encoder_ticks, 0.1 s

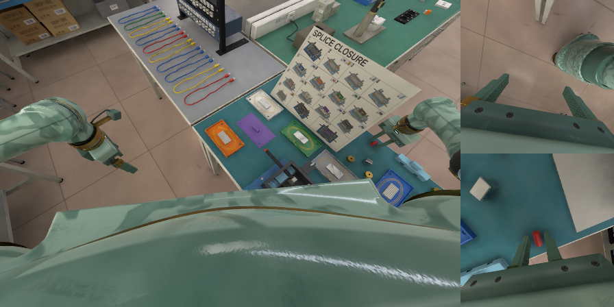R joints 32 60 -35 36 100 -79 -121, 351 -677 16, 2 0 -100, 95 31 2, 28. L joints 48 73 -65 127 98 -97 32, 331 326 145, 0 -1 -100, -76 -65 0, 110. Torso joints 401. Base. Camera 104 -6 614, 40 -4 -92, -10 -99 0
2415,2732,1650,2463,3180,1152,672,28,2596,2884,1306,3487,3165,940,2410,110,401,0,0,2048

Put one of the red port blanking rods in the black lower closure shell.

2417,2732,1650,2463,3180,1150,672,0,2596,2884,1306,3487,3165,940,2410,110,401,0,0,2048
